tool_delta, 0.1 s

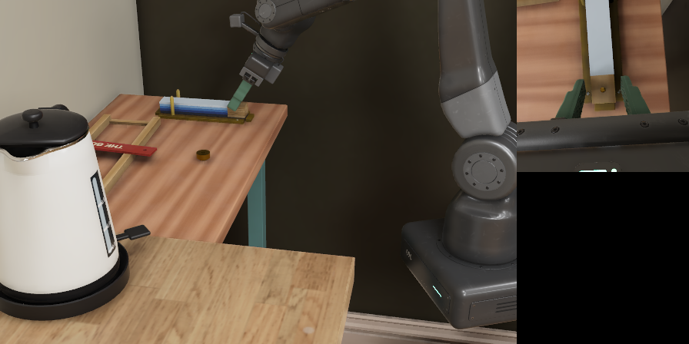R -53 578 1536, -51 85 11, 21 1 98, 46. Camera 620, -1 44 90, 100 2 0

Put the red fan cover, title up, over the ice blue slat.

R513496485500500500500
